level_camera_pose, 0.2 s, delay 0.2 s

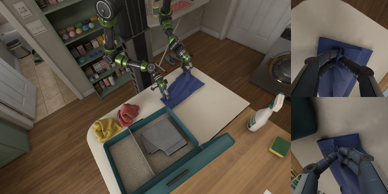R 46 851 601, 28 89 -36, -36 44 82, 0, tips 0 -10 145, 12 7 146, -12 6 147. L 242 843 844, 22 93 -28, 72 -35 -60, 0, tips 0 5 145, 12 -9 147, -12 -10 147. Base. Camera 895, -11 81 58, 99 13 0
R511713400528589464464544582000t500500500i500500500m500500500 L561711461522593472572465440000t500500500i500500500m500500500 B500500500

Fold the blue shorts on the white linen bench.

R511715401529588463465546582000t500533478i500476487m500473484 L560714462523593470572463441000t500469478i500527485m500528485
